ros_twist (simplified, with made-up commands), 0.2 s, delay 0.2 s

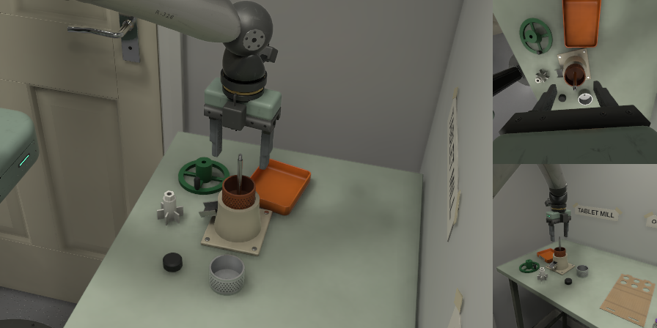R 574 82 168, 0 0 -100, 99 -12 0, 72. Camera 770 -739 806, -17 77 -62, 97 25 4

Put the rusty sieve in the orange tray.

twist: {linear: {x: 0.001, y: -0.003, z: -0.107}, angular: {x: 0.00, y: 0.00, z: 0.00}}
gripper: {position: 0.072}
